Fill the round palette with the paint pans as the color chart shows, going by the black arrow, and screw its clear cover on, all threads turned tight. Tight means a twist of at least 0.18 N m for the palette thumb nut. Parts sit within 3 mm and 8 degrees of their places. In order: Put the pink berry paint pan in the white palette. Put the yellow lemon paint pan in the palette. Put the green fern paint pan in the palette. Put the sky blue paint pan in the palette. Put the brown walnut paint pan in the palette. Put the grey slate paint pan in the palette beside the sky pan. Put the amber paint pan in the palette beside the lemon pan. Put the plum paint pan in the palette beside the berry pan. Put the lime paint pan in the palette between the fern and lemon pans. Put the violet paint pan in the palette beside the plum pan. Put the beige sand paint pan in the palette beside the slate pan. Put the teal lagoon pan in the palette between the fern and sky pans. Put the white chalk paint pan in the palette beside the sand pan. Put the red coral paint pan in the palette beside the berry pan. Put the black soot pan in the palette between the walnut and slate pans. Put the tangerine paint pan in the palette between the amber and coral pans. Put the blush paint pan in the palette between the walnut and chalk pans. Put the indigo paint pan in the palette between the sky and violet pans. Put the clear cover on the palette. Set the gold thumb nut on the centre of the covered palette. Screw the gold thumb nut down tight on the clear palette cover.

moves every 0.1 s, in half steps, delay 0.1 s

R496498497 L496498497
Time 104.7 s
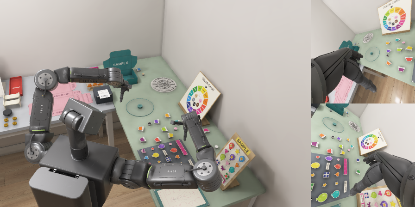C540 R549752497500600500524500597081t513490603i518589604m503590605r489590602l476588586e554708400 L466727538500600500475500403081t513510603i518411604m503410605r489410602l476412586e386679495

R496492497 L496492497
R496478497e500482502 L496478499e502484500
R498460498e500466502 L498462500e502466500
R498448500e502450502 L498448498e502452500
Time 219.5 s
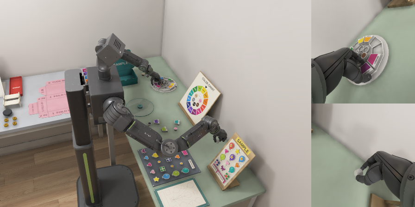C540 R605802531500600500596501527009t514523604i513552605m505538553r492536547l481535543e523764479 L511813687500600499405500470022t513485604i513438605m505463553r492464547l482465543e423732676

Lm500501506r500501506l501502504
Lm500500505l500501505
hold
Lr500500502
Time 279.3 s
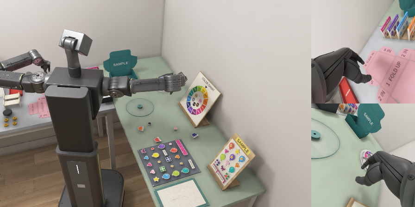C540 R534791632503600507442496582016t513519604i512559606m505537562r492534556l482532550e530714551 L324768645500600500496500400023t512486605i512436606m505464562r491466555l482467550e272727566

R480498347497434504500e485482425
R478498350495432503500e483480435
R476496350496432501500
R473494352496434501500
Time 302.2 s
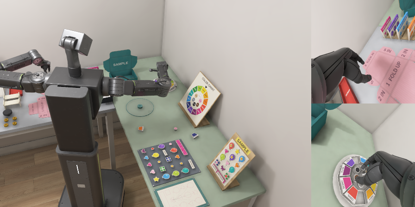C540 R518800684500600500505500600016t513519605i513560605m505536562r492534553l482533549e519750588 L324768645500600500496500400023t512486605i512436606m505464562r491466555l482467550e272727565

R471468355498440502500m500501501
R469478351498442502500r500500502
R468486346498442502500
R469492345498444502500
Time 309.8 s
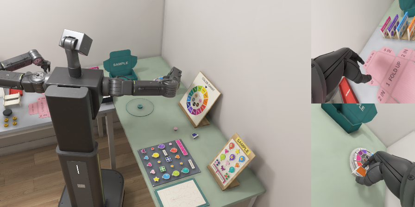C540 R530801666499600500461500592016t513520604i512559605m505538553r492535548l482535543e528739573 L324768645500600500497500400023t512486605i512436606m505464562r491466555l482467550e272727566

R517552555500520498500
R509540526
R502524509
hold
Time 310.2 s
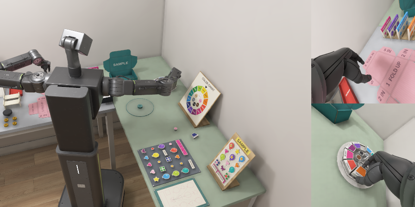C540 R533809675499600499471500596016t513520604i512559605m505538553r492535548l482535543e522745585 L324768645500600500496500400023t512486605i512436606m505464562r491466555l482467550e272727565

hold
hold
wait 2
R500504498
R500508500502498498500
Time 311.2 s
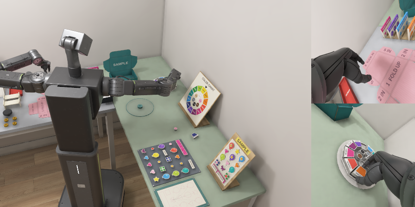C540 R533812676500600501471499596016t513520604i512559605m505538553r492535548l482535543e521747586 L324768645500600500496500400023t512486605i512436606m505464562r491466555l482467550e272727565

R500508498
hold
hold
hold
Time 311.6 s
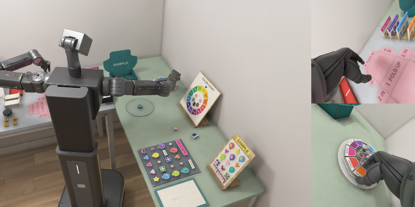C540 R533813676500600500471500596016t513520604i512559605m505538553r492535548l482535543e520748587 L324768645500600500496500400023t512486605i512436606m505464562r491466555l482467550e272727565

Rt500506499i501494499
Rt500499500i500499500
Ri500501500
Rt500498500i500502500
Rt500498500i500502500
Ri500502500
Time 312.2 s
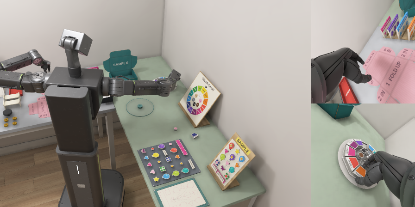C540 R533813676500600500471500596020t513517604i512562605m505538553r492535548l482535543e520748587 L324768645500600500496500400023t512486605i512436606m505464562r491466555l482467550e272727565

Ri500501500
Rt500498500m500500501r500500501l500500501
Rm500499505r500500503l500499503
R498496498i500501500r500499503
R498494498m500500505r500499506l500499505
R498490498m500500505r500499504
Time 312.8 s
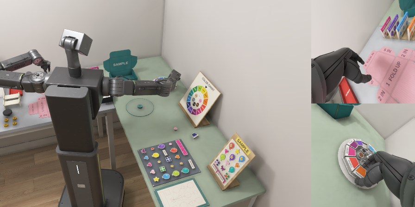C540 R533813676500600500471500596022t513515604i512563605m505537557r492535550l482534546e520748587 L324768645500600500496500400023t512486605i512436606m505464562r491466555l482467550e272727565

R500484498r500500504l501499503
R500476498m500499503
R501464496m500500502
R500450490l500500501
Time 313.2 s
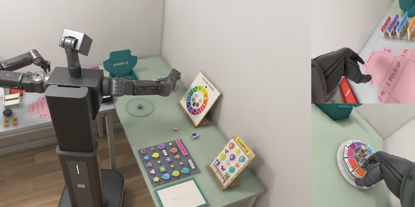C540 R533811676500600500471500596022t513515604i512564605m505536562r492534555l482533549e521747586 L324768645500600500496500400023t512486605i512436606m505464562r491466555l482467550e272727565

R504436470
R509424438
R512426404
R516440375
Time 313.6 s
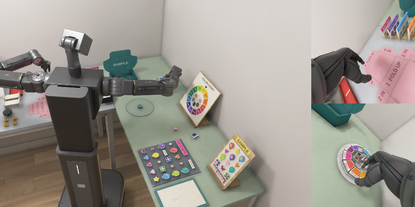C540 R534801670500600501471499596023t513515604i512564605m505537562r492534555l482533550e525742580 L324768645500600500496500400023t512486605i512436606m505464562r491466555l482467550e272727565

R515456356
R515468346
R514478342498500502500e508418373
R514484342
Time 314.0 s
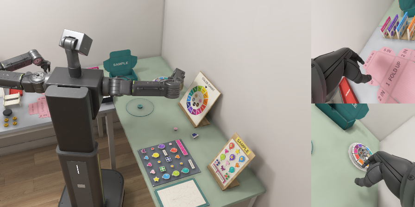C540 R537793648501600501471499596023t513515604i512564605m505537562r492534555l482533550e531730559 L324768645500600500496500400023t512486605i512436606m505464562r491466555l482467550e272727565

R515488340
R515494340
R515496340
R515500340500502502500
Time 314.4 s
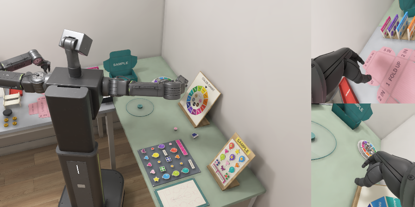C540 R539792623501600500471500596023t513515604i512564605m505537562r492534555l482533550e529718539 L324768645500600500496500400023t512486605i512436606m505464562r491466555l482467550e272727566

R513504339
R513508339
R512514341
R512524343
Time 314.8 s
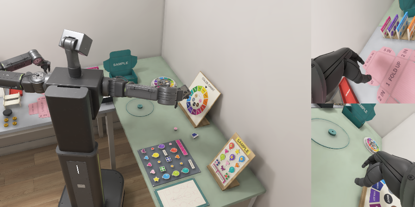C540 R542792597500600501472499596023t513515604i512564605m505537562r492534555l482533550e522712521 L324768645500600500496500400023t512486605i512436606m505464562r491466555l482467550e272727566

R512540353
R511558366
R510570394
R506572430
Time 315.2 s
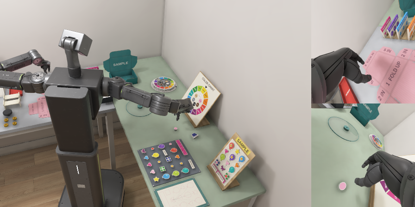C540 R544799574500600501472499596023t513515604i512564605m505537562r492534555l482533550e513715506 L324768645500600500496500400023t512486605i512436606m505464562r491466555l482467550e272727566

R503558464
R501536486
hold
hold
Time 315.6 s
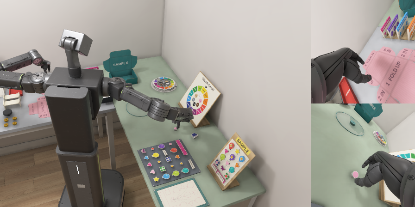C540 R545808567500600500472499596023t513515604i512564605m505537562r492534555l482533550e511722503 L324768645500600500496500400023t512486605i512436606m505464562r491466555l482467550e272727566

hold
hold
R498510500500502500500t500505500i500496500e507498507
R498522500e507502507
R498532500i500496500e510512510
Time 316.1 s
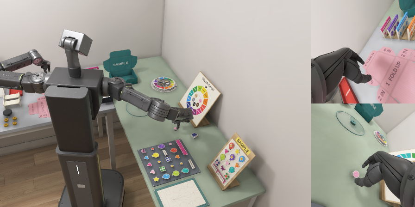C540 R545808567500600500472500596022t513516604i513563605m505537562r492534555l482533550e512722503 L324768645500600500496500400023t512486605i512436606m505464562r491466555l482467550e272727566

R498532500t500504500i500496500e509520508
R500524500t500504500i500496500e505516505
R500516500i500496500e500510500
Rt500504500i500496500
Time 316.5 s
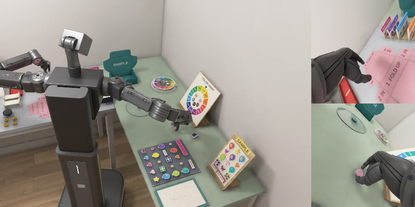C540 R545813567500600500473500596014t513521604i513558605m505537562r492534555l482533550e513724505 L324768645500600500496500400023t512486605i512436606m505464562r491466555l482467550e272727566

Rt500504500i500496500
Ri500496500
Rt500502499i500498499
Rt500506498i501494498m500500498r500500499l500500498
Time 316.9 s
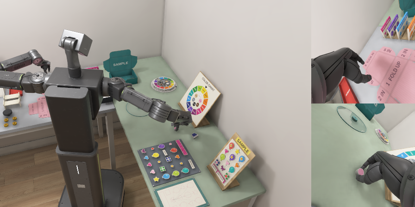C540 R545814567500600500473500596010t513524605i513556605m505537562r492534555l482533550e513725505 L324768645500600500497500400023t512486605i512436606m505464562r491466555l482467550e272727566

Rt501511497i502489497m500500497r500500497
Rl501500498
Rm500500497l501500498
Rt501511497m500500497r500500498
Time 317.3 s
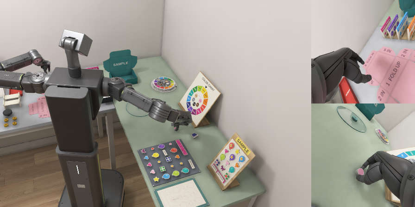C540 R545814567500600500473500596008t513525604i513554605m505537560r492534553l482533548e513725505 L324768645500600500496500400023t512486605i512436606m505464562r491466555l482467550e272727566

Rr500500498l500500498
Ri501489497m500500497r500500498l500500498
hold
Rm500500498r499500498l500501498
Rm500500498r499500498
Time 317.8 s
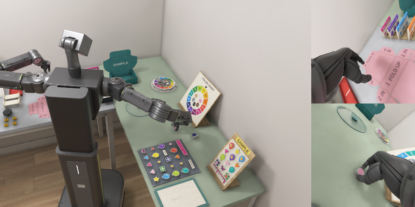C540 R545814567500600500473500596008t513525604i513554605m505537556r492534550l482533546e513725505 L324768645500600500496500400023t512486605i512436606m505464562r491466555l482467550e272727566

hold
hold
R500500502m500501498r500501499l500501499e497510495
Re485532483 Le500498502
Re473556472
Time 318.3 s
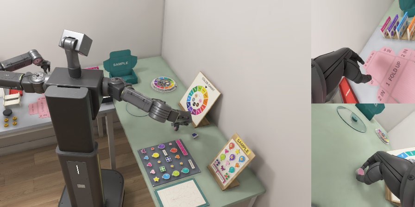C540 R545814567500600500473500596008t513525604i513554605m505537553r491534548l482534544e513725505 L324768645500600500496500400023t512486605i512436606m505464562r491466555l482467550e272727566

Re466572468
Rr500501499e463580472
R500496498e460580475
R500480500498500498500e477540485
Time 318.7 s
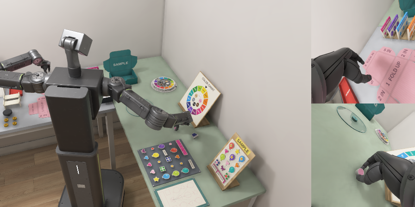C540 R544814568500600500473499596009t513525604i513554605m505538552r491535548l482535543e508735500 L324768645500600500496500400023t512486605i512436606m505464562r491466555l482467550e272727566

R497460504498502498500e492488490
R491436525498512500500e505444495
R483420552500524500500e512424500
R480420590500536500500
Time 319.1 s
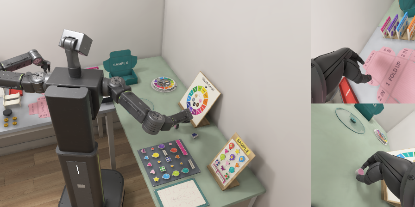C540 R544809568501600500475500597009t513525604i513554605m505538552r492536547l482535543e506737498 L324768645500600500497500400023t512486605i512436606m505464562r491466555l482467550e272727566

R478430618500544500500
R480448639500548500500
R481462651502550500500
R480474657504552501500e573430621
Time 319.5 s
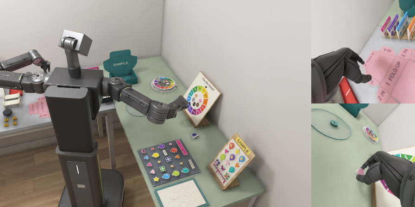C540 R542797585501600498497502600009t513525604i513554605m505538552r492536547l482535543e512723504 L324768645500600500497500400023t512486605i512436606m505464562r491466555l482467550e272727566

R477480661504552501500e567476620
R477486661506556501500e561524613
R482488658504560499500e554556613
R486490656505564497500
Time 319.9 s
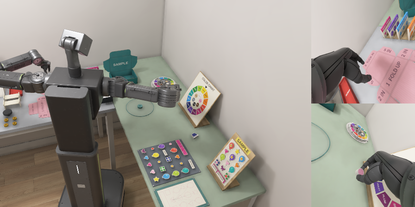C540 R538794610499600498525503597009t513525604i513554605m505538552r492536547l482535543e523716523 L324768645500600500496500400023t512486605i512436606m505464562r491466555l482467550e272727566

R489492655505566495500
R489498655503568495500
R487504654503566495500
R485514654503566496500
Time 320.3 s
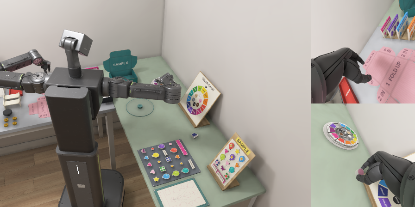C540 R535793635499600499557502582009t513525604i513554605m505538552r492536547l482535543e530726545 L324768645500600500497500400023t512486605i512436606m505464562r491466555l482467550e272727566

R483522652503564496500e475542689
R481530651501560496500e455536691
R483536650501556496500
R485542644501552496500
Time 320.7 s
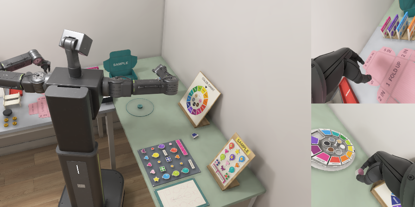C540 R532797660499600500582501557009t513525604i513554605m505538552r492536547l482535543e528733574 L324768645500600500497500400023t512486605i512436606m505464562r491466555l482467550e272727566

R488550630501548496500
R488556596501536496500
R494554558501524496500
R499538526
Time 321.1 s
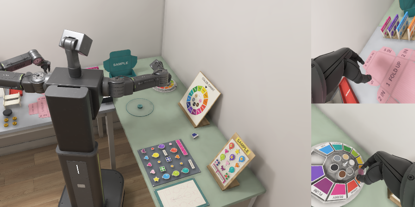C540 R530806682499600499594501534009t513525604i513554605m505538552r492536547l482535543e514740601 L324768646500600500497500400023t512486605i512436606m505464562r491466555l482467550e272728565

hold
R502506500
hold
hold
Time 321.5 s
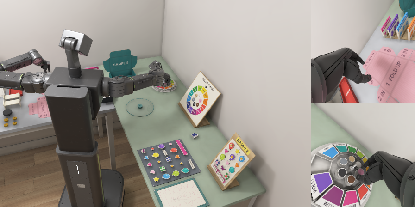C540 R530811686500600500596500529009t513525604i513554605m505538552r492536547l482535543e508743606 L324768645500600500497500400023t512486605i512436606m505464562r491466555l482467550e272728565

hold
R501500496
R499500494
hold
R499500496
